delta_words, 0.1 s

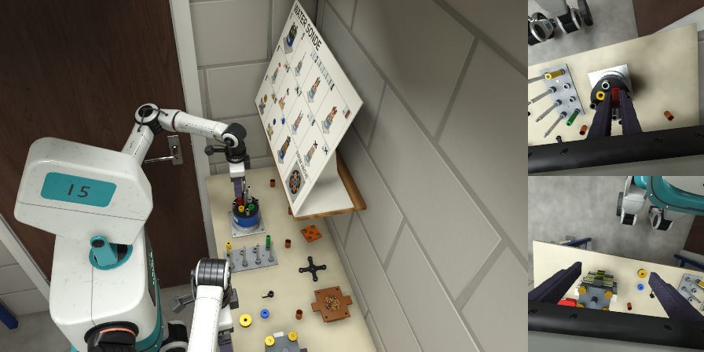R -98 992 437, 0 100 0, -25 0 97, 128. L -85 1094 982, 1 100 0, -12 0 99, 14. Base. Camera 1254, 0 72 70, 100 -1 0

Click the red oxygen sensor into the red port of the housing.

R right 0 L up 1 near 1 tipaway 0 open 10 B500500500
